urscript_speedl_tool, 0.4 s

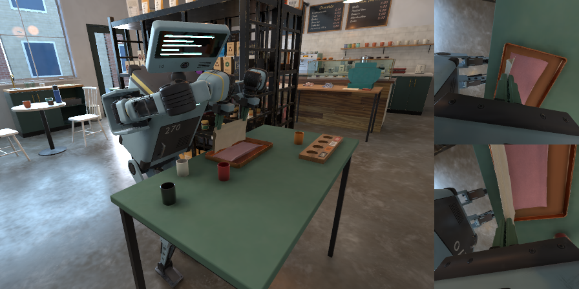R -4 286 1025, -17 98 14, 77 22 -60, 2. L 132 286 1176, -18 97 14, 76 22 -62, 2. Base. Camera 437, -1 34 94, 100 3 0

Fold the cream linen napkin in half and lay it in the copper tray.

speedl(in_tool([0.002, 0.077, 0.078, 0.26, 0.00, -0.01]), a=5) # right
rq_move(255) # right
speedl(in_tool([0.001, 0.077, 0.081, 0.26, 0.00, -0.01]), a=5) # left
rq_move(244) # left
set_base([0.000, 0.000, 0.000])
